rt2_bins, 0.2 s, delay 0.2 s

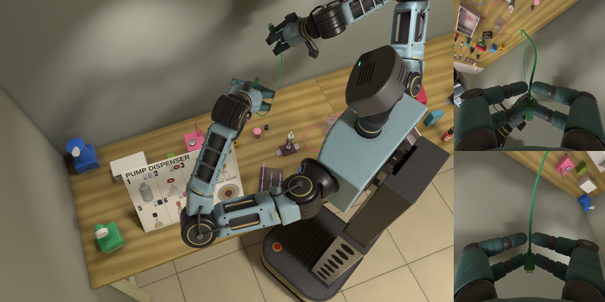R 434 -86 564, 71 5 -71, -7 100 0, 4, tips 19 -10 109, 19 10 109, -19 13 110, -19 -13 110. L 348 104 567, 26 -74 -62, 94 33 0, 3, tips 19 10 109, 19 -10 109, -19 -11 109, -19 11 109. Base. Camera -58 620 1472, 33 -32 -89, -74 -68 -3

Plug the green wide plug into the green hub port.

0 128 128 128 128 128 128 247 128 128 128 128 128 128 128 128 128 128 128 128 128 128 128 128 128 128 248 128 128 128 128 128 128 128 128 128 128 128 128 133 133 131
